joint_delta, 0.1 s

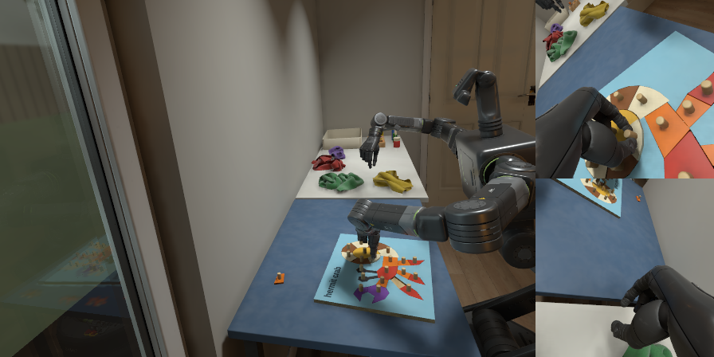R joints 117 89 -96 98 122 -78 -54, 418 -422 154, 0 0 -100, 46 89 1, 12, tips 15 28 124, 15 66 126, 6 43 74, -10 40 66, -22 40 59. L joints 104 62 -106 107 124 -57 -66, 427 198 32, -1 -3 -100, 12 99 -3, 1, tips 16 -34 124, 17 -55 126, 7 -45 63, -10 -43 56, -22 -42 51. Torso joints 174. Base. Camera 441 1207 639, 29 -91 -30, -96 -27 -11

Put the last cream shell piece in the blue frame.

R500499500500500500500501t500499500i500500499m500500500r500500500l500500500 L500501493499503505493499t501487496i502514495m500500500r500500500l501500500 B500500500
